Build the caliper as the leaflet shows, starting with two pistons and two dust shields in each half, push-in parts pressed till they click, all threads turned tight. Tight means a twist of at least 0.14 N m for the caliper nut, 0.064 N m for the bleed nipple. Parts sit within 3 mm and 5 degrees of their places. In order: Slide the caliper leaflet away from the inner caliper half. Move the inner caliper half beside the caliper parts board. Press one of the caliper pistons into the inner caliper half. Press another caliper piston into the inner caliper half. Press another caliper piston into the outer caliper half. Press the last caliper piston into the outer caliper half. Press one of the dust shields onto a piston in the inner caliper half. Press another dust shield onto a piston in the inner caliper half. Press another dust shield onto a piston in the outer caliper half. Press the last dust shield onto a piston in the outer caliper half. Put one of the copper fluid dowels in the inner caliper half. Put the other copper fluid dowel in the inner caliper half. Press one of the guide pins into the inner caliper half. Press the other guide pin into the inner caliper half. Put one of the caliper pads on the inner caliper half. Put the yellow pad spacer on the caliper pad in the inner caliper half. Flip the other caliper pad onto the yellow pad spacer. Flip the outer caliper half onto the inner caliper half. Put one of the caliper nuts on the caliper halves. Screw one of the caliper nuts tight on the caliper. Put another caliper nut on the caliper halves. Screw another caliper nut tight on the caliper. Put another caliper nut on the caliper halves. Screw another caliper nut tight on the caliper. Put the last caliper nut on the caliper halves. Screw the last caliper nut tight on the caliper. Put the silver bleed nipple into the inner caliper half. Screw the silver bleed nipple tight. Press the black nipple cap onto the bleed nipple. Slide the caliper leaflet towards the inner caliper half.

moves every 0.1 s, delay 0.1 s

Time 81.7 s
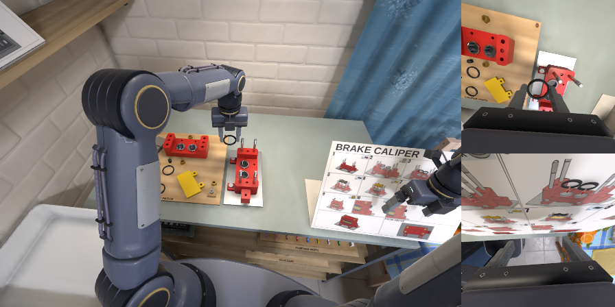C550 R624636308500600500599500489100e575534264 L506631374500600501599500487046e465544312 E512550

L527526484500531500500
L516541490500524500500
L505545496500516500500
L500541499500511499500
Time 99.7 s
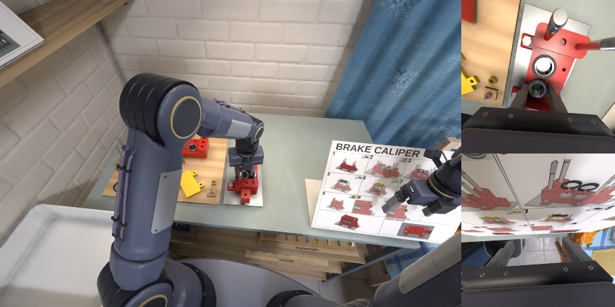C550 R624636308500600500599500489100e575534264 L514656356500600500600500508041e476546311 E512550

hold
L492493498500498500519
L482487496500496500500
L464489495500493499500
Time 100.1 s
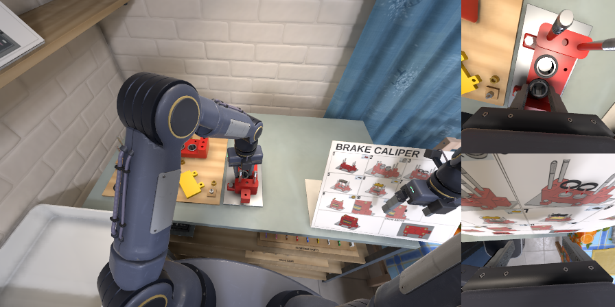C550 R624636308500600500599500489100e574534264 L510653356500600500599500512041e473544309 E512550

L450497493500490499500
L441501492500489500500
L440501492500489500500
L440502492500489500500
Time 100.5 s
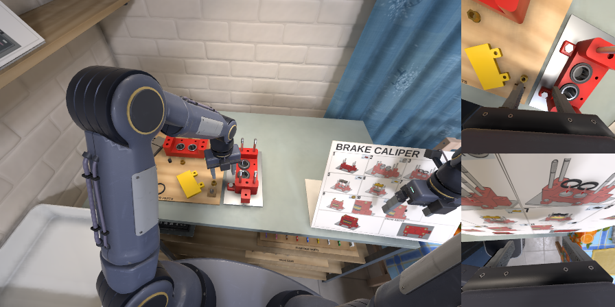C550 R624636308500600500599500489100e575534264 L490654354501600500597499525060e461539306 E512550

L440502492500489500500
L441502492500489500500
L440502492500489501500
L441502492500489501500
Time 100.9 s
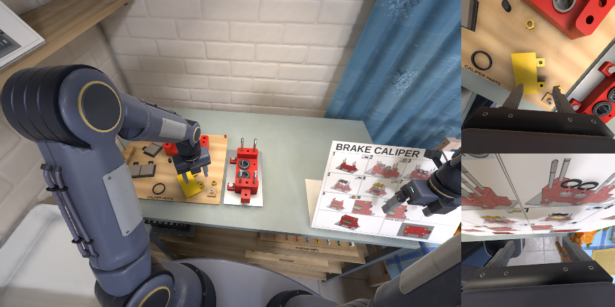C550 R624636308500600500599500489100e575534264 L462655351500600500591500542060e449537301 E512550

L443502492500489500500
L442502492500489500500
L446503492500490500500
L459507494500493501500
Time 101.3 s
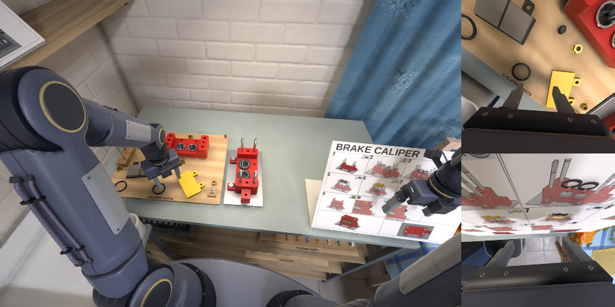C550 R624636308500600500599500489100e575534264 L439656349501600501583499555060e439537298 E512550

L474511496500495501500
L488508498
L496503499
hold
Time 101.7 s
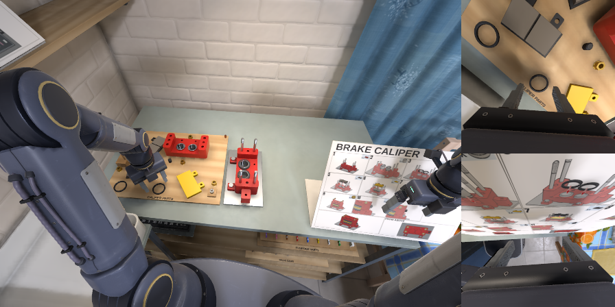C550 R624636308500600500599500489100e575534264 L434659348500600500582500557060e438538300 E512550

hold
L501507500
L502514501
L501518501
L500516500
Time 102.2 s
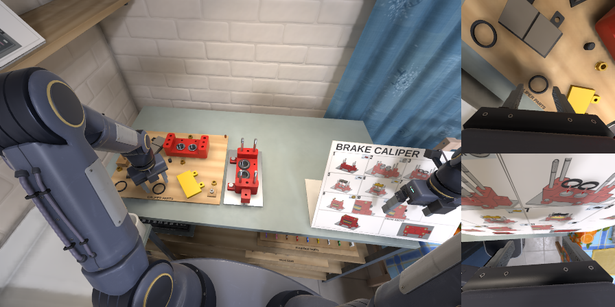C550 R624636308500600500599500489100e575534264 L435663349500600500582500557060e439540305 E512550

L500510499
hold
hold
L500499499500500500460
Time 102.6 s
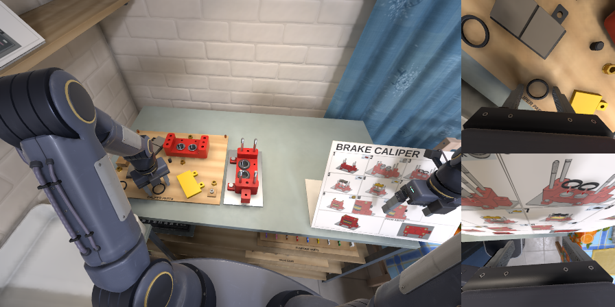C550 R624636308500600500599500489100e575534264 L435666349500600500582500557060e439541307 E512550

L500499499500500500460
L500499499500500500460
L500500499500500500460
L500500499500500500490
L500500499500500500490
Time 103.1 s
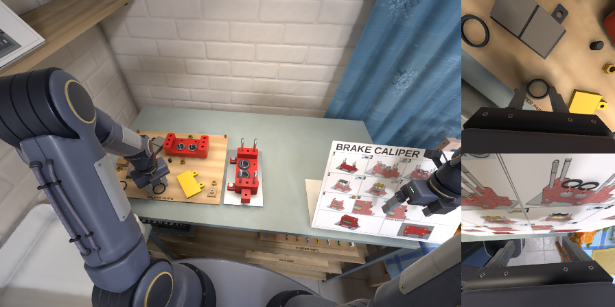C550 R624636308500600500599500489100e575534264 L435666349500600500582500557046e439541307 E512550

L500500499500500500490
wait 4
L501488502500498500500
L502477508500495500500
L507472523500491500500
L513474539500487500500
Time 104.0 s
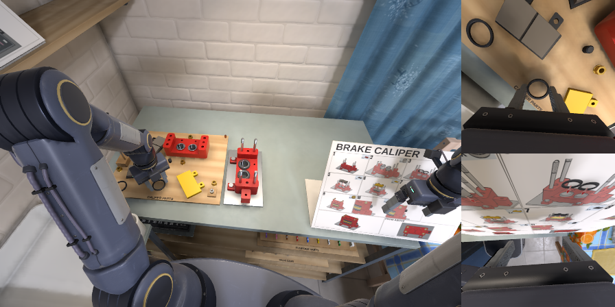C550 R624636308500600500599500489100e575534264 L436659353500600500578500563046e440539304 E512550

L517478549500485500500
L518481552501484500500
L517483551501484500500
L517484551501484500500
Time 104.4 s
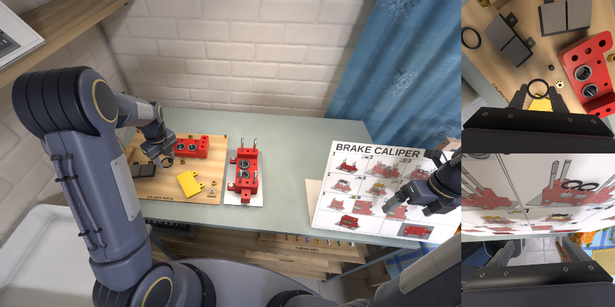C550 R624636308500600500599500489100e575534264 L444651373500600500562500578046e448543312 E512550

L517489551500484500500
L515498546501485500500
L510511530501489499500
L504519513501494499500
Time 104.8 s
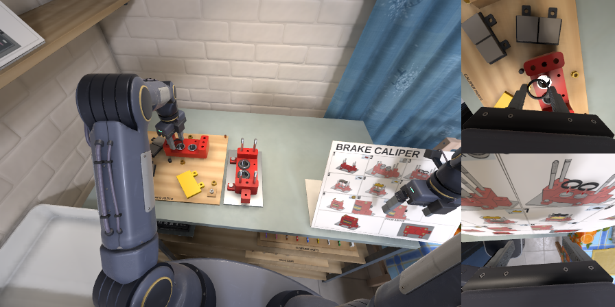C550 R624636308500600500599500489100e575534264 L451650392500600500544500590046e455552323 E512550

L500515503501497500500
R499499499
hold
hold
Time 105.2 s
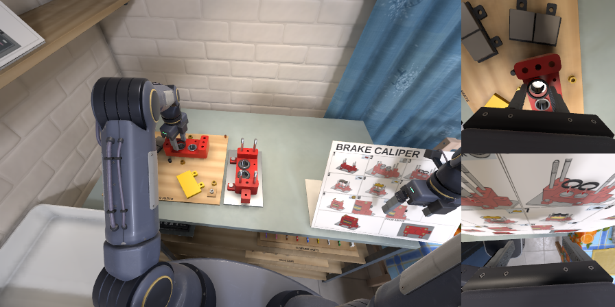C550 R624636308500600500599500489100e575534264 L451654393500600501542499591046e456554325 E512550

L500503499502500506500
L501506498504500511500
L503506497504501509500
L501504498
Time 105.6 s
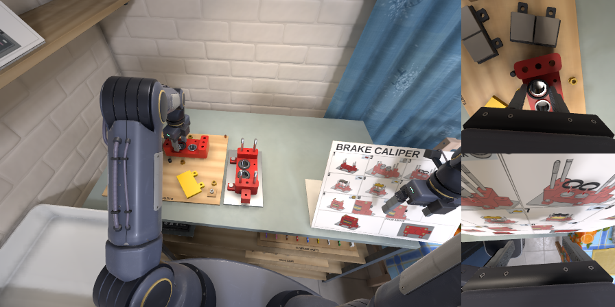C550 R624636308500600500599500489100e575534264 L452656392490599505542500591046e461554324 E512550

L498502500
L497501500
L497500500
L497500500
